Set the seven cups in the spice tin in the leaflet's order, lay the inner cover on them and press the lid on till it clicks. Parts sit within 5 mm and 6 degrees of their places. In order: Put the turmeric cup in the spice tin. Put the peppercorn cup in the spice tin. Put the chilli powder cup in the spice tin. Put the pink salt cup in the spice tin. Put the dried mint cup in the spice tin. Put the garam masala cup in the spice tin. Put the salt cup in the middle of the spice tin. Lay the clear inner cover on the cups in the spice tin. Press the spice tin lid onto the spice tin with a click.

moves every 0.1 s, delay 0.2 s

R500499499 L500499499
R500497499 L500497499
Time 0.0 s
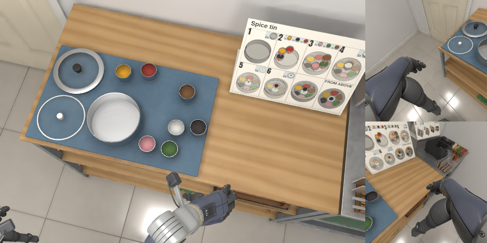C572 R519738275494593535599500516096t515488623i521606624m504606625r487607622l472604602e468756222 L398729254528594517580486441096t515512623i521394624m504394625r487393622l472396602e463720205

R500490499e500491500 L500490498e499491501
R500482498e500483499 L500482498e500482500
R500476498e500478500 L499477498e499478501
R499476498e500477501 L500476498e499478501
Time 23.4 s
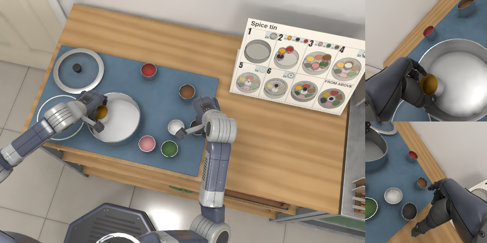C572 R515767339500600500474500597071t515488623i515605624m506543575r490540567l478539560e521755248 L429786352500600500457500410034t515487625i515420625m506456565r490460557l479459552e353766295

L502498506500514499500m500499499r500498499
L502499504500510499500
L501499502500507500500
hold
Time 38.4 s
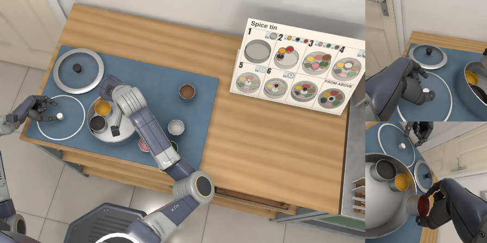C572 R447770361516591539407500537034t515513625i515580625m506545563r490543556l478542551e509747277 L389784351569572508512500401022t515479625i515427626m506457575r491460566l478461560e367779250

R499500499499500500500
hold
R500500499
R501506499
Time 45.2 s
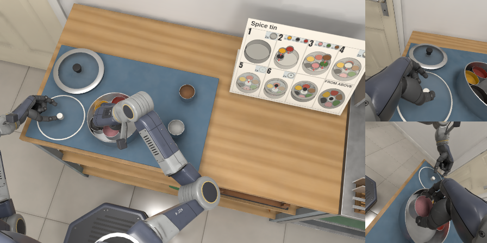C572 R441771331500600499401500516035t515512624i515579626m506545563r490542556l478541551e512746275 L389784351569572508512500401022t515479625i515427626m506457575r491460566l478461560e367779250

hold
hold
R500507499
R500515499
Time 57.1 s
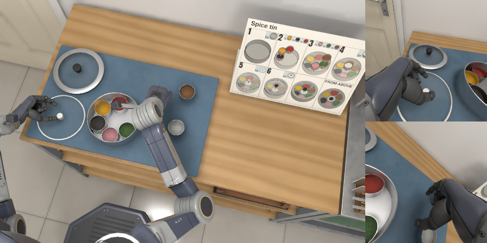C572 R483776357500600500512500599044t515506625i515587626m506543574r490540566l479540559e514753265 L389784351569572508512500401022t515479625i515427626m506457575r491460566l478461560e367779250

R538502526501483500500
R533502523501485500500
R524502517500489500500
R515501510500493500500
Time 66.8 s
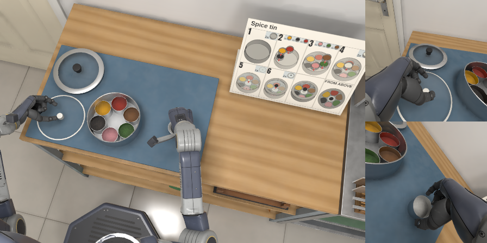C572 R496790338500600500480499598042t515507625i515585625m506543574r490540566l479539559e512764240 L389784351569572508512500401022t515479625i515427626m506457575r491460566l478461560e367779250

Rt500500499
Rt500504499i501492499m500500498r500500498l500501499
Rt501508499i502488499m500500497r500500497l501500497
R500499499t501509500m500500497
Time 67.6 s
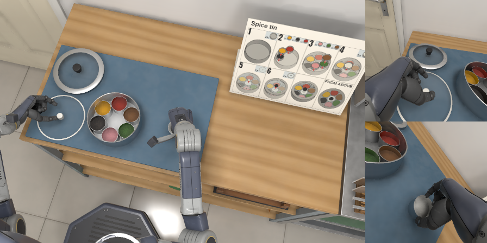C572 R496789338500600500480500598035t515511624i515578625m506543570r490540562l479540556e512764240 L389784351569572508512500401022t515479625i515427626m506457575r491460566l478461560e367779250

R487465501500514500500
R475474503500517500500m500500497r500501497l500501498
R466483504500518500500
R460489504500518500500
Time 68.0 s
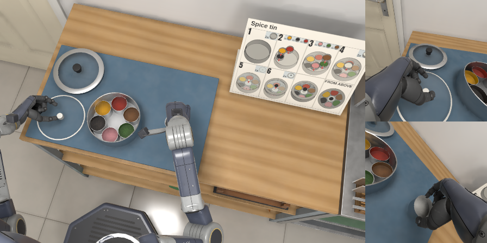C572 R492775339500600500497500600035t515511624i515579626m506543567r490540559l479540553e516760246 L389784351569572508512500401022t515479625i515427626m506457575r491460566l478461560e367779250

R458492504500518500500m500501498r499501499l500501499
R458494505500518500500e484492538
R458496505500518500500
R458499504500518500500m500501499r500501499l500501499
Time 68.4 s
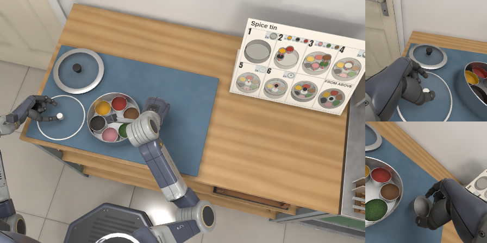C572 R473770342500600500528500596035t515511624i515579626m506544564r490542557l478541552e510758263 L389784351569572508512500401022t515479625i515427626m506457575r491460566l478461560e367779250

R458500504500518500500
R459500504500518500500
R460501504500517500500e465489531
R463501504500516500500e466489526
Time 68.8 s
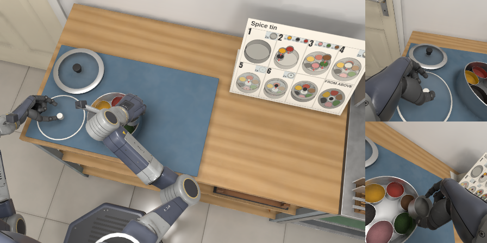C572 R457770344500600500550500586036t515511624i515579626m506545563r490542556l478542551e500755276 L389784351569572508512500401022t515479625i515427626m506457575r491460566l478461560e367779250

R473500502500512500500e473492518
R484500501500507500500
R493500500500503500500
hold
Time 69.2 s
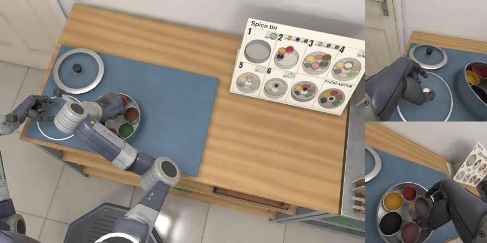C572 R442771346500600500568500573036t515511624i515579626m506545563r490542556l478542551e484751288 L389784351569572508512500401022t515479625i515427626m506457575r491460566l478461560e367779250

hold
hold
hold
hold
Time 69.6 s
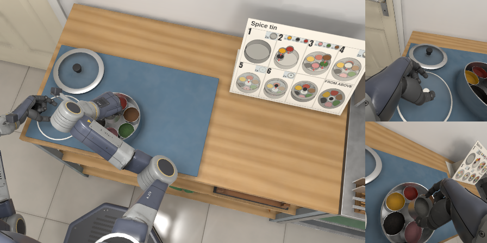C572 R441771346500600500569500573036t515511624i515579626m506545563r490542556l478542551e483751288 L389784351569572508512500401022t515479625i515427626m506457575r491460566l478461560e367779250

hold
R501499499
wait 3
R501506499
R502514499 L500500499
R502523499 L501506499
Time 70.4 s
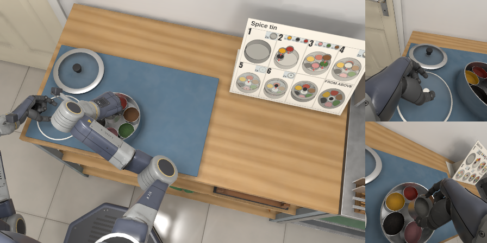C572 R442771346500600500568500573036t515511624i515579626m506545563r490542556l478542551e484751288 L389784351569572508512500401022t515479625i515427626m506457575r491460566l478461560e367779250

R501529499 L501513499
R500529499 L501520498
R500524499 L501524498
R501518498 L501520499
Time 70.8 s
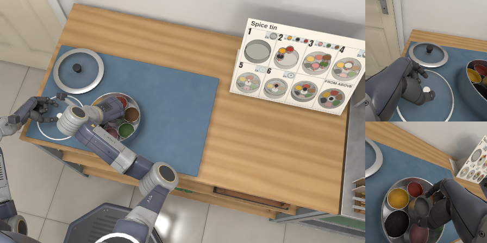C572 R442784346500600500569500573036t515511624i515579626m506545563r490542556l478542551e484756283 L389789351569572508512500401022t515479625i515427626m506457575r491460566l479461560e370779248

R501512499t500509500i501491499r500501500e502502497 L501512499t500494500i500505500
R500506499t500503500i500497500r500501500 L500507498t500488500i500512500
Rt500499500i500501500r500499500 L500505499t500494499i500506499m500500499l500500499
Rt500498500i500502500r500499500 L500502499t500496499i500504499m500499500
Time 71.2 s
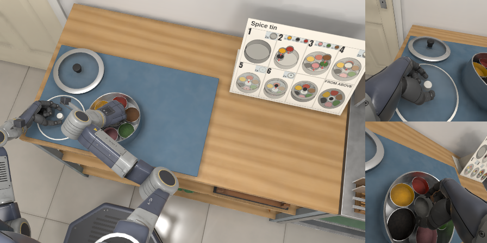C572 R442790346500600500569500573036t515511625i515579626m506545563r490543556l478542551e484758281 L389796351569572508511500401015t515474625i515432626m506457574r491460566l478461560e372778246

Lt500498499i500503499
Lt500493499i501508499m500500499
Lt501489497i502512497m500500497r500500497l501500497
Lt501488497i502512497
Rt499498500 Lm500500497
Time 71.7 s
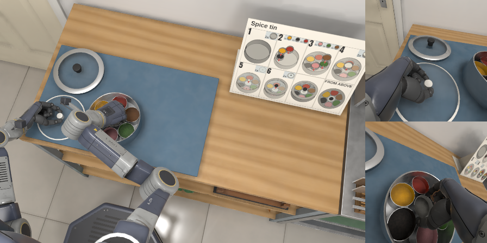C572 R442790346500600500568500573037t516510625i515580626m506545563r490542556l478542551e484758281 L389797351569572508512500401008t515469624i515437625m506456574r491460565l478461559e372778246

L501499499m500500497r500500497l501499498
Lm500500497l501499498
Lm500500497r500500497l500500498
Lm500500497r499500497l500500498
Rt498497499i499501500
Lm500500497r500499498l500499498
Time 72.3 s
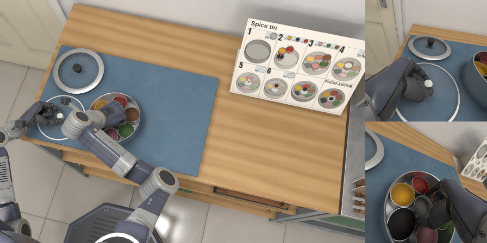C572 R442790346500600500568500573037t516510625i515581626m506545563r490542556l478542551e484758281 L390797351569572508512500401007t515469624i516438625m507456567r490460559l479460554e372778246

R500497499 L501496499
R501491499t498496500 L501490498m500500497r500499498l500499498
R501479498501500501500 L500479498
R501466498502499502500 L500466499
R509466494504498506500t501502500i501501500m500499503r500499502l500499502 L505459499500502500500m500499499r499498499l500499499
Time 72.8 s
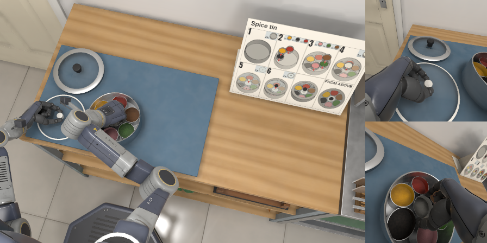C572 R442788346500600500568500573039t515509624i514581626m506545563r490542556l478542551e484758281 L390795351569572508512500401007t515469624i516438625m507456564r491459557l479459552e372778247

R522475485507497510500t501504500m500499506r500499504l500499503e527510478 L514460498
R535485476509496512500l501498506e534521457 L528470497500502500500
R542493471508496512500t500503501m500500506r500499506l500499504e531527441 L542486495500502500500
R544496469508496512500m500500506l500500503e515531428 L550497494501502500500
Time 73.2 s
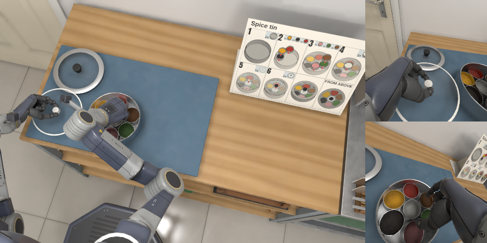C572 R446775344491599507566501575039t514509624i515582626m506544566r490541558l478541552e490758278 L392779351569572507510500401008t515469624i516438625m507455563r490458556l478458551e365779252

R543496469508495513500t500501500r500500504l500500502e486536419 L551500494501502500500
R543496469509496513500r500500502e454534422 L550501494500502499500
R543496470509497512500r500500502e438523437 L549501495500502499500
R543497471508496511500l501500501 L547500495500502500500e484497525
